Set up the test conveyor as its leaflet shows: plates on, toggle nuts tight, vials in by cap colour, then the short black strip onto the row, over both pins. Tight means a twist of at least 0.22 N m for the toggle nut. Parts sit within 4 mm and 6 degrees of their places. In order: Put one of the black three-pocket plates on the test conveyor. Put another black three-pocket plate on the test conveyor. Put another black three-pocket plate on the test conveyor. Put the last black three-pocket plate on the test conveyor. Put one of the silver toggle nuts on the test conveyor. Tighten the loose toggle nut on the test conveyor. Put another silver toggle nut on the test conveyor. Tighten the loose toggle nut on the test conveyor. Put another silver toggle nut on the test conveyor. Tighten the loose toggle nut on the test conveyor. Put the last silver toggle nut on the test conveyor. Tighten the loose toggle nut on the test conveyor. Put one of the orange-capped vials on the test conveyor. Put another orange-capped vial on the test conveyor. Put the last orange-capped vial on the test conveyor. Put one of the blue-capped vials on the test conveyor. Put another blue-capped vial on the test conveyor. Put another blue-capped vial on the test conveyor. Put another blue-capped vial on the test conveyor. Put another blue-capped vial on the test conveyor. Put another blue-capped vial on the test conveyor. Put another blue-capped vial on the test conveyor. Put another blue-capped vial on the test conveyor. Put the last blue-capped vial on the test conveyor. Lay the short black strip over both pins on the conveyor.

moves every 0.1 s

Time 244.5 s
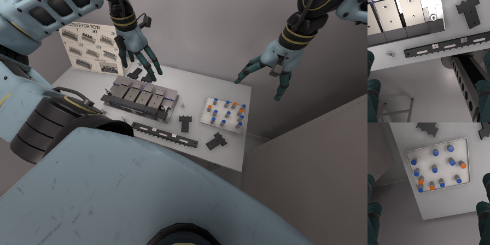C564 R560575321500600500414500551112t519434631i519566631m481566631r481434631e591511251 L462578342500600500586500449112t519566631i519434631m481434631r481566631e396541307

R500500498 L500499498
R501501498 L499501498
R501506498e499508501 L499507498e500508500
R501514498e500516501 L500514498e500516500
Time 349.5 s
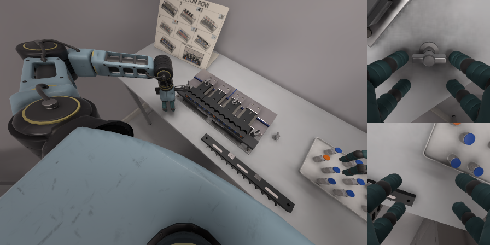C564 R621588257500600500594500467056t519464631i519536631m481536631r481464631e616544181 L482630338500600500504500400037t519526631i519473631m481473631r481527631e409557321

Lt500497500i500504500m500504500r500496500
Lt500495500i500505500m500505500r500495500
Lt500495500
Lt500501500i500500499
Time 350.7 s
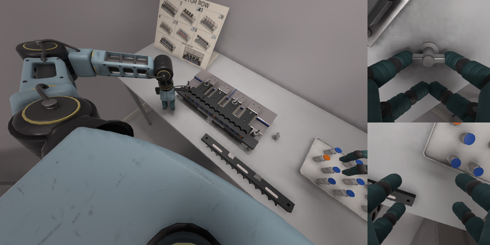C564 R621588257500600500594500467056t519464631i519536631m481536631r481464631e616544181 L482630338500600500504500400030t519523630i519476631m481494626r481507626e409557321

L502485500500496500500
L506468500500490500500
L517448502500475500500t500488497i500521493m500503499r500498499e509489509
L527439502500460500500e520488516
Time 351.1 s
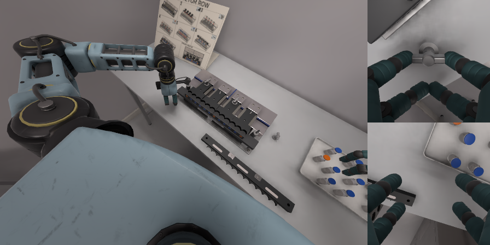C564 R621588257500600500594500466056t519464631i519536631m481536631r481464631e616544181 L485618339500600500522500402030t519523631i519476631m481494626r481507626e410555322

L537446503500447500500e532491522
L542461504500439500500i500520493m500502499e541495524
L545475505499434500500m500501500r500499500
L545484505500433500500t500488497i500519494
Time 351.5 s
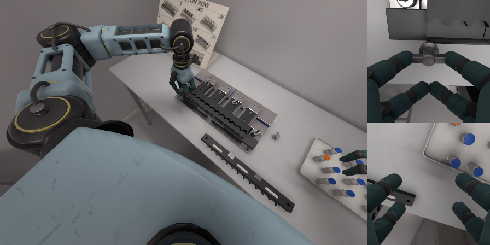C564 R621588257500600500594500467056t519464631i519536631m481536631r481464631e616544181 L499605340500600499581500442030t519523631i519476631m481493626r481507626e422552329

L545487504500433500500
L545489503500433500500
L546489503501432499500t500489497i500517494m500500499r500499500
L545490504501432499500t500490497i500516495m500499500r500501500
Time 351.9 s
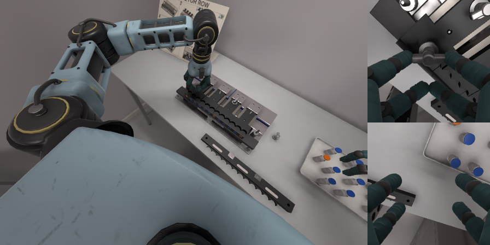C564 R621588257500600500594500467056t519464631i519536631m481536631r481464631e616544181 L515601342500600499598501519031t519523631i519476631m481493626r481508627e438553335

L545491505501433499500
L545494505501433499500t500491498m500499501
L545497505501433499500t500490497
L545500504501433499500t500489497i500518494m500501500r500499500e544499497
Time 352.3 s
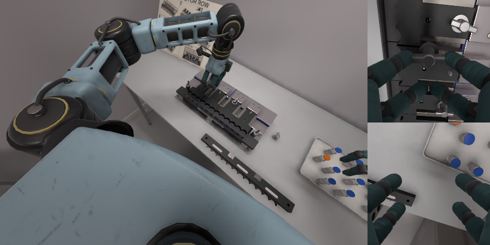C564 R621588257500600500594500467056t519464631i519536631m481536631r481464631e616544181 L532599344500600499554501584031t519523631i519476631m481492627r481508627e454553336

L544504504501434499500e545497495
L541508504501437499500e542501492
L532512504501450499500t500490497i500517495e533505492
L522514503501465499500e523506493
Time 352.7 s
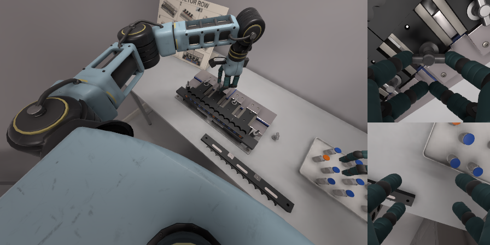C564 R621588257500600500594500467056t519464631i519536631m481536631r481464631e616544181 L545603346500600499488501599031t519523631i519476631m481493627r481508627e468553334

L510511501501481499500i500516495m500499500r500501500
L503506501
hold
hold
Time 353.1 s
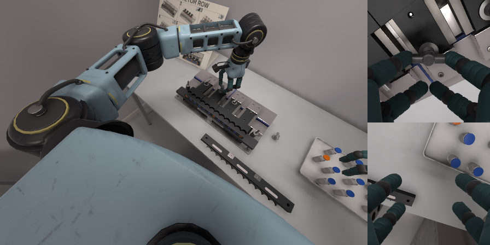C564 R621588257500600500594500467056t519464631i519536631m481536631r481464631e616544181 L547605346501600500476500597031t519523631i519476631m481492627r481509627e471555333

hold
Lt500489497i500518494m500502499r500498499
L497499501
L496500502
L497501501499500499500r500499500
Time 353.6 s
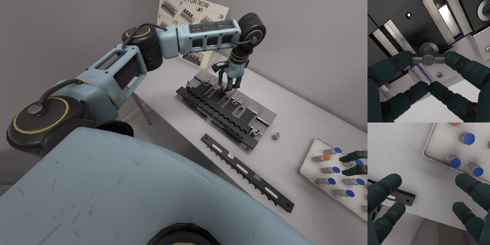C564 R621588257500600500594500466056t519464631i519536631m481536631r481464631e616544181 L547605346501600500477500597031t519523631i519476631m481493627r481508626e471555333

L498503500
L498504500
L498505500
L498505500t500490497i500517495m500500501r500501500
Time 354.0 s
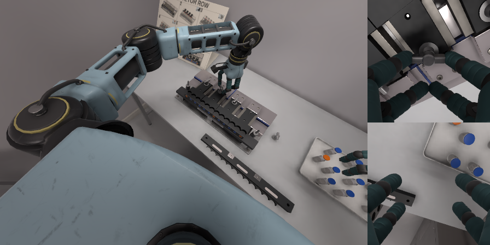C564 R621588257500600500594500467056t519464631i519536631m481536631r481464631e616544181 L547607347502600499477501597031t519523631i519476631m481493627r481508627e470555333

L499505499
L499505499
L499505499
Li500516495
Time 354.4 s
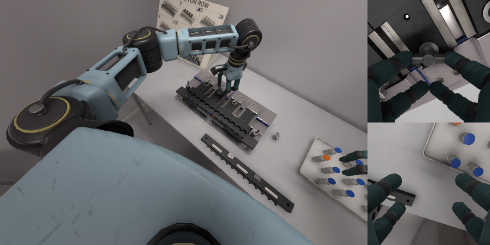C564 R621588257500600500594500467056t519464631i519536631m481536631r481464631e616544181 L547609346502600499477501597031t519523631i519477631m481493627r481509627e470556333

Lm500499499
hold
Lm500500499
Lt500489497i500518494m500502499r500498500
L499500499500503500500t500487497i500520493m500504499r500496499
L499500497500521500500i500521493
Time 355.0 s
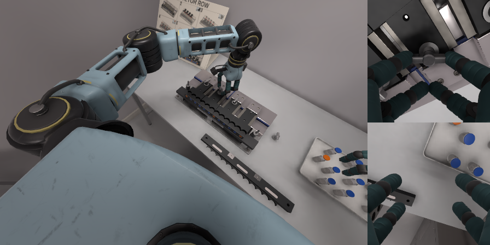C564 R621588257500600500594500466056t519464631i519536631m481536631r481464631e616544181 L547609346502600499479501598030t519523631i519477631m481493626r481507627e470556333

L499500494500541500500i500520493m500502499r500498499
L498500491500555500500t500489497i500518494m500501500r500500499
L496500491500561500500t500491497i500516495m500498500r500502500
L494500491500563500500t500492498i500514496m500497501r500503501
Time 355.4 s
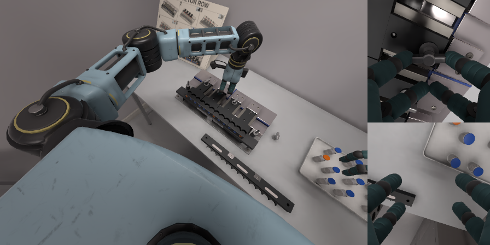C564 R621588257500600500594500466056t519464631i519536631m481536631r481464631e616544181 L546609344501600499542501591031t519523631i519476631m481493627r481508627e470556333

L493500492500563500500m500497501
L492500493500563500500t500490497i500517495m500501500r500499500
L491500495500559500500t500488497i500518494m500503499r500497499
L493500497500542500500i500519494
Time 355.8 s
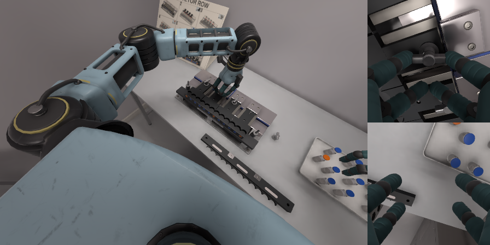C564 R621588257500600500594500467056t519464631i519536631m481536631r481464631e616544181 L544609342500600499592500540031t519523631i519477631m481493627r481508627e468555334

Lt500491498i500514496
Lt500497499i500505499m500499500r500501500
Lt500501500i500499500m500498501r500502501
Lt500503500i500497500m500495501r500505501
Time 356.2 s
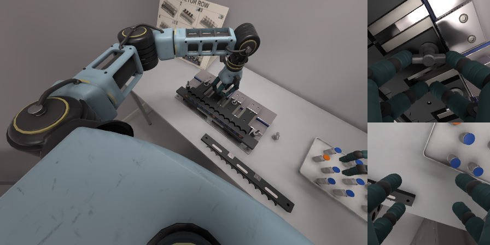C564 R621588257500600500594500467056t519464631i519536631m481536631r481464631e616544181 L544609341500600499596500529034t519525631i519475631m481492627r481509627e467555334

Lt500505500i500495500m500494501r500506501
Lt500507500i500494500m500485503r500514503
Lt500503500i500497500m500485503r500514503
Lt500499500i500500499m500487503r500512503
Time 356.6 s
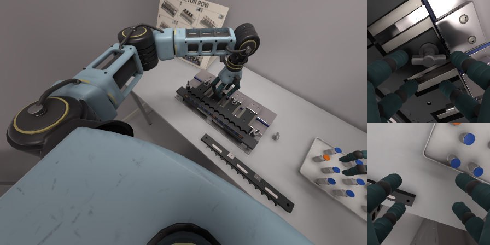C564 R621588257500600500594500467056t519464631i519536631m481536631r481464631e616544181 L544609341500600499596501529044t519530631i519470631m481478630r481522630e467555334

L498499497498500499500t500498500i500501500r500508501
L495497488492500497500m500496501
L490495480485500495500m500497500
L482495480480500493500
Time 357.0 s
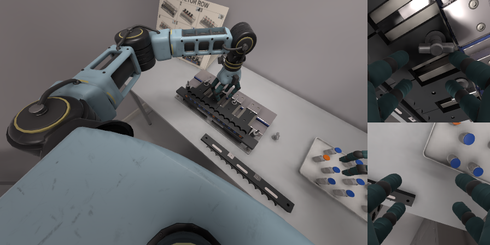C564 R621588257500600500594500467056t519464631i519536631m481536631r481464631e616544181 L542608337504599488596500529041t519529631i519471631m481472631r481528631e465556334

L475496486478500493500
L472496497477500493500
L473497506478500494500
L478498515485500496500
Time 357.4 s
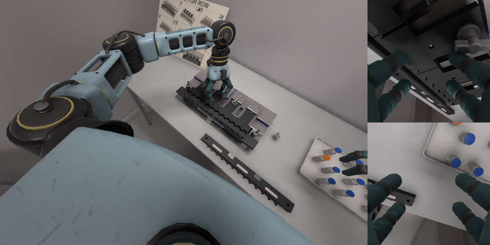C564 R621588257500600500594500467056t519464631i519536631m481536631r481464631e616544181 L534607335512592464596500529041t519529631i519471631m481471631r481528631e455560335

L485499521492500498500
L496500524
L506501524
L516501517
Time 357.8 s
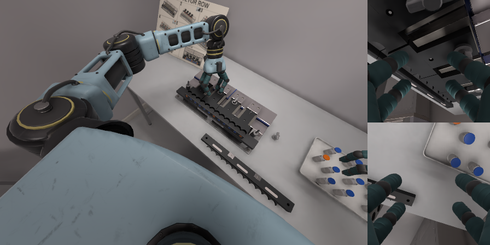C564 R621588257500600500594500466056t519464631i519536631m481536631r481464631e616544181 L533607343512590459596500529039t519527631i519471631m481471631r481528631e455560335

L522501509t500502500
L523500497
L520499486t500504501
L512499478
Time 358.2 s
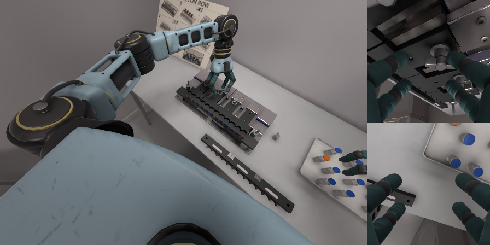C564 R621588257500600500594500467056t519464631i519536631m481536631r481464631e616544181 L540607342512591459596501529040t519528631i519471631m481471631r481528631e463560334

L503499474t500504501
L492499476
L482500481
L476500491t499499499
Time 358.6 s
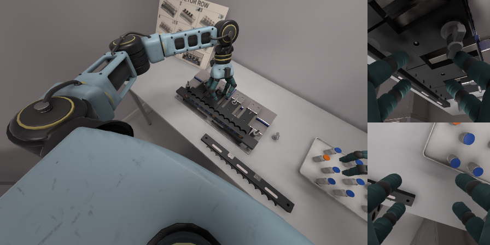C564 R621588257500600500594500467056t519464631i519536631m481536631r481464631e616544181 L538607335513591460596500529045t519533632i519471631m481471631r481528631e459561334

L474500500t499497499
L478500511t499496499
L484500519t500495499
L494500524t501495499
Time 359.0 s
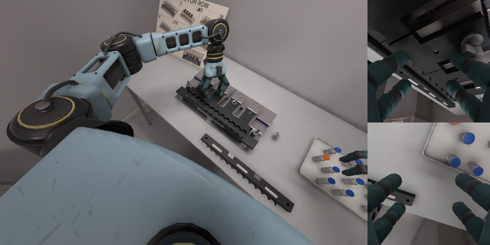C564 R621588257500600500594500466056t519464631i519536631m481536631r481464631e616544181 L532607339512591460596500529042t518529631i519471631m481471631r481528631e453561335

L504500525t501496500
L515500519
L522500510
L524500498t501503501
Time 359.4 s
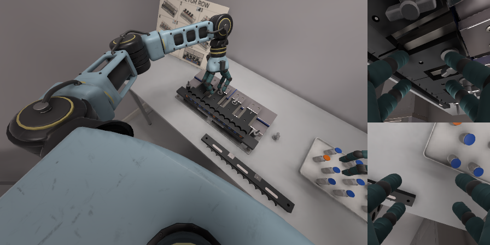C564 R621588257500600500594500467056t519464631i519536631m481536631r481464631e616544181 L537607345512590459596500529036t518524630i519471631m481471631r481528631e460560334

L521500488
L513499479t500505501
L504499474t500506501
L492499475
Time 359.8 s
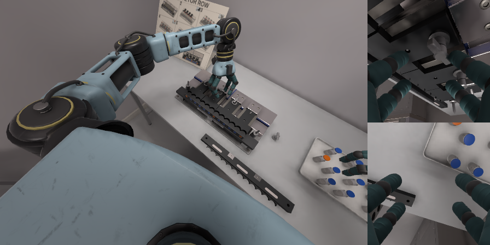C564 R621588257500600500594500467056t519464631i519536631m481536631r481464631e616544181 L541607338512591460596500529043t519530631i519471631m481471631r481528631e462560334

L483500480t499502500
L477500490
L474500500t499498500
L477500511t500496500
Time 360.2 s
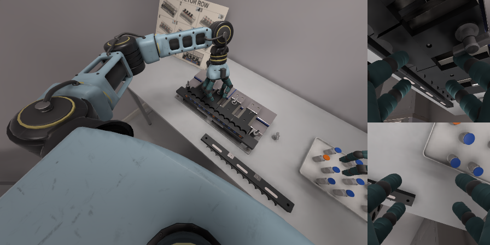C564 R621588257500600500594500467056t519464631i519536631m481536631r481464631e616544181 L534607335513591460596500529046t518533632i519471631m481471631r481528631e455561335

L483500519t500495499
L493500524t500494499
L504501525
L514501519t501498500
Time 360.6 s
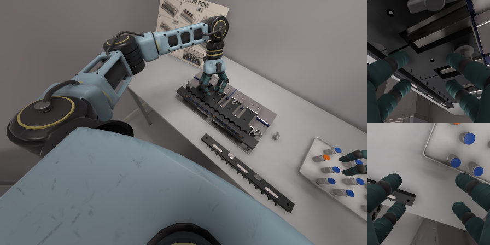C564 R621588257500600500594500466056t519464631i519536631m481536631r481464631e616544181 L533607343512590459596500529038t518525630i519471631m481471631r481528631e455561335

L521500510t501501500
L523500498
L521500488502500500500t500504501
L513500479511500502500t500505501
